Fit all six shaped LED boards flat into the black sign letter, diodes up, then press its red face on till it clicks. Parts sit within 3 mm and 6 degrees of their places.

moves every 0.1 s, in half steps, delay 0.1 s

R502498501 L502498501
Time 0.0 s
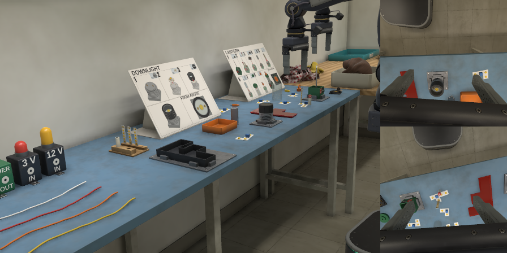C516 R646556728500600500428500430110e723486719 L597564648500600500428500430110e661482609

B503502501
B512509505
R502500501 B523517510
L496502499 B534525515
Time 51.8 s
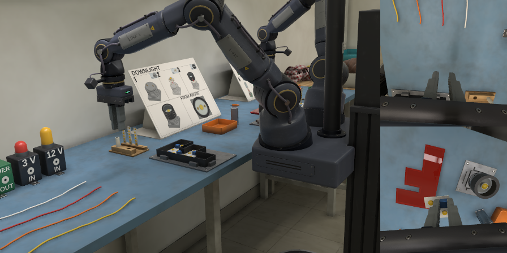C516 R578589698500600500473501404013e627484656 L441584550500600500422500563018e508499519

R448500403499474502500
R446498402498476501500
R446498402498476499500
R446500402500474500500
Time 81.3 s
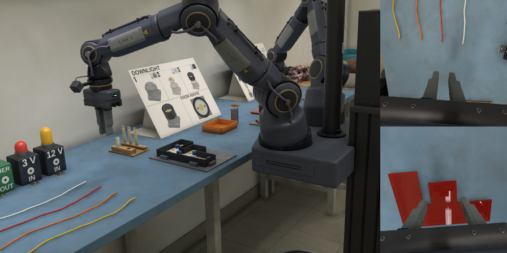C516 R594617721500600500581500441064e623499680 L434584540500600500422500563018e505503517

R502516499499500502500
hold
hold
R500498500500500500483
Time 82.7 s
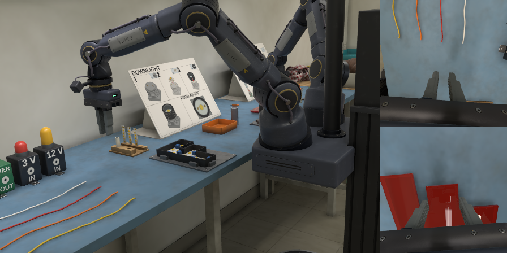C516 R594614721500600500581500441057e625497678 L434584540500600500422500563018e505503517

R499400498
R488400484
R475410464500500500500
R458436441
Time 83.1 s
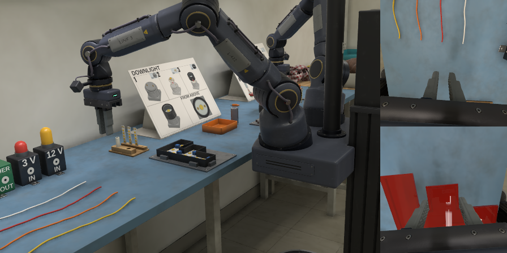C516 R591594717500600500581500441057e629489666 L434584540500600500422500563018e505503517

R446464425
R440484417
R439494414
R437500414500502500500
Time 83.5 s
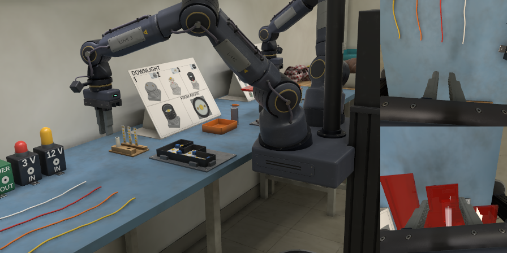C516 R579589700500600500581500441057e630486659 L434584540500600500422500563018e505503517

R437500414
R435498411
R437498412
R437500412498502501500
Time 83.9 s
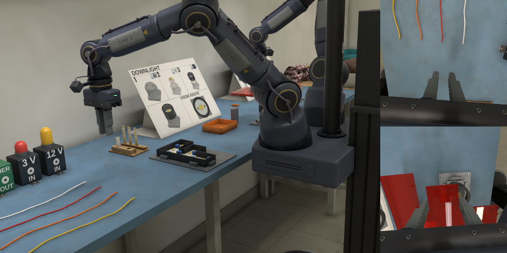C516 R565589681501600501580500440057e626485659 L434584540500600500422500563018e505503517

R437500414
R439498414
R439498414
R437498414
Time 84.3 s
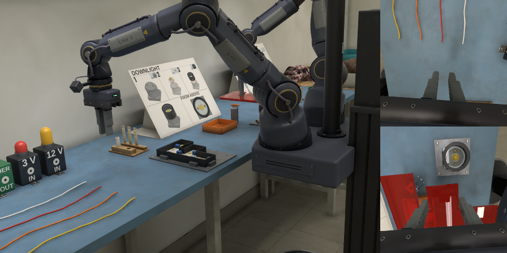C516 R552589662500600500580500440057e616486660 L434584540500600500422500563018e505503517

R435498411
R437498414499502502500
R437500414
R437498414
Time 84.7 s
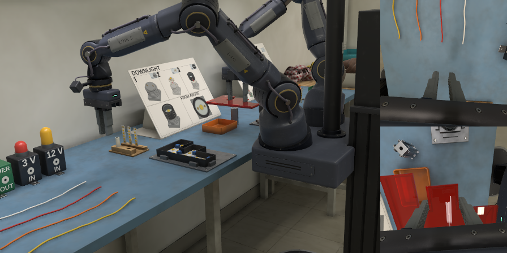C516 R537589643500600500579500439057e601488659 L434584540500600500422500563018e505503517

R439498414e428518484
R439498414
R437498412
R439498414500502500500
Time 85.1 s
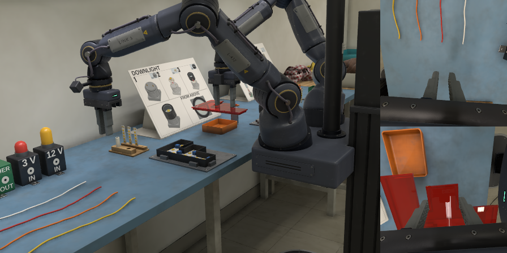C516 R524589624500600500579500439057e586491653 L434584540500600500422500563018e505503517

R437500414
R438500416
R439498414
R439500414499502502500
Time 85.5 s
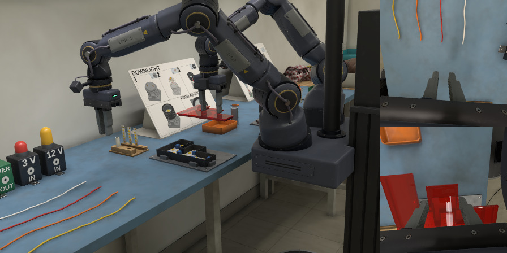C516 R510589606501600500578499438057e571497642 L434584540500600500422500563018e505503517

R439506414
R445528422
R452550433
R467570455
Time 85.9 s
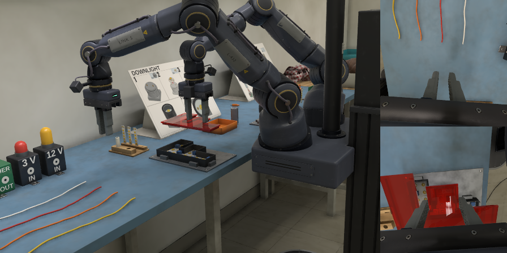C516 R498595588501600500578499437057e558507629 L434584540500600500422500563018e505503517

R484578477
R496568493
R500544500
R501522502
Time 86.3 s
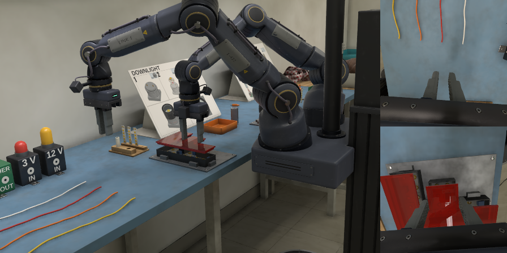C516 R495609585501600500578500437057e552514625 L434584540500600500422500563018e505503517

hold
R504498501
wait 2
R504498501499500498500
R506498500500500494500
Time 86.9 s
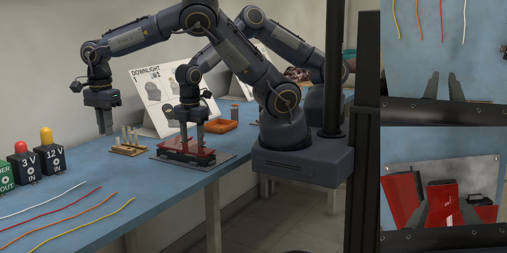C516 R495610585501600500578500437057e551515626 L434584540500600500422500563018e505503517

R506500500500500492500
R504502499
R502502501
hold
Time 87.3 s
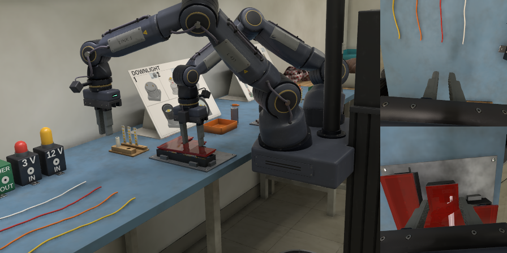C516 R496611585505600500578496437057e550516625 L434584540500600500422500563018e505503517

R498500501
R496500501
R498502499501500502500
R502504499500500506500
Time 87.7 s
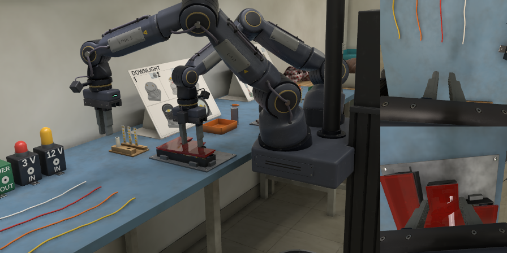C516 R495611585505600500578496437057e550517625 L434584540500600500422500563018e505503517

R504506501500500508500
R504506501498500508500
R502504501
R502502501
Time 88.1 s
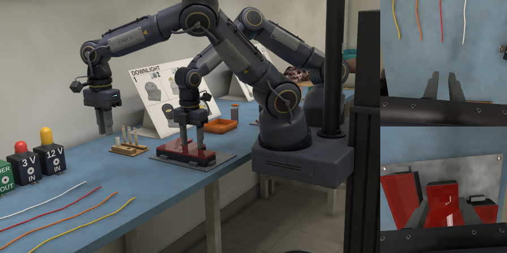C516 R495613585500600500578500437057e551515625 L434584540500600500422500563018e505503517

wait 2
R504502501
R504506501
R504510501
R504512501
R504516501
R504518501
